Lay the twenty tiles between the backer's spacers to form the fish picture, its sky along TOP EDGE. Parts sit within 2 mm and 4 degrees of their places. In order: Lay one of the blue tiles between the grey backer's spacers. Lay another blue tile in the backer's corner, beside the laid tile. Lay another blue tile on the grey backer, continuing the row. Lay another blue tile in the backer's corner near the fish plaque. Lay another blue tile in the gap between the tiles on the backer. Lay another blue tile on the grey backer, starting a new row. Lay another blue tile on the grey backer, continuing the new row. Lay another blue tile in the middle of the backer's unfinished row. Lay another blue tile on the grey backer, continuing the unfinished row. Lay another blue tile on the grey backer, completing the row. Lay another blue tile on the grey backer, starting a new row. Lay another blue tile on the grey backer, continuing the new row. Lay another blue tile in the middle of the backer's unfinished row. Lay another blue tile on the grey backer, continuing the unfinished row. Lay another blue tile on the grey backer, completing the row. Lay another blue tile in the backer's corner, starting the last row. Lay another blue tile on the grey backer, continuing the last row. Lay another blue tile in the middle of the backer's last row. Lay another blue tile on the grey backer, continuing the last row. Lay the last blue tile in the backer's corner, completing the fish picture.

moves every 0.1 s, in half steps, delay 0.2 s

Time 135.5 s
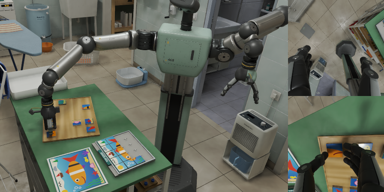C531 R388744553503599489469512594040t500470645i523528647m500528647r477527647e429643617 L621658529500600499402500520126t500576645i523426647m500426647r477426647e670579588

R504506501t500503500i500498500m500497500r500498500
Rt500506500i500495500m500494500r500495500
Ri500495500r500495500
R502502504t500506500i500499500m500499500r500499500
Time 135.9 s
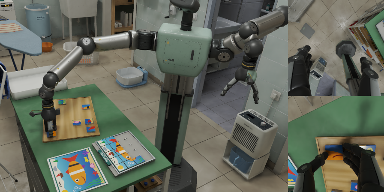C531 R388747553503599489469512594039t500471645i523527647m500528647r477527647e429644616 L621658529500600499402500520126t500576645i523426647m500426647r477426647e670579588

Rt500506499
Rt500507499m500500499
Rr500500499
Rt500503499i500497499m500497499r500497499
Rt500507498i500494499m500494499r500494499
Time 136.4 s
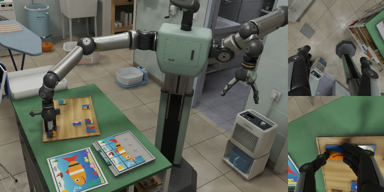C531 R388747553503599488469512594034t500474645i523526647m500526647r477526647e429644617 L622658530500600499402500520126t500576645i523426647m500426647r477426647e670579588

Rt500512496i500492498m500491498r500492498
Rt500514495i500492498m500491498r500492498
Rm500492498
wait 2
R502488504
R506472502500502500500
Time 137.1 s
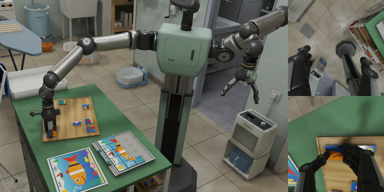C531 R388747553503599488469512594033t500475645i523525647m500525647r477525646e429644617 L622658529500600499402500520126t500576645i523426647m500426647r477426647e670579588

R521458496502514501500
R543452490502530501500
R575456482503550502500
R598468474505566504500
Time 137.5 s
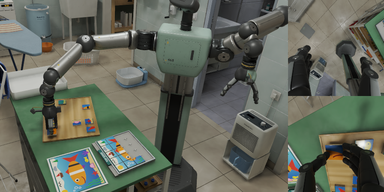C531 R391741552502599489476511596033t500475645i523525647m500525647r477525646e428642619 L621658529500600500402500520126t500576645i523426647m500426647r477426647e670579588

R617482466505580504500
R626494463506588502500
R628498462507590500500e526506437
R628498462506592499500e537498425
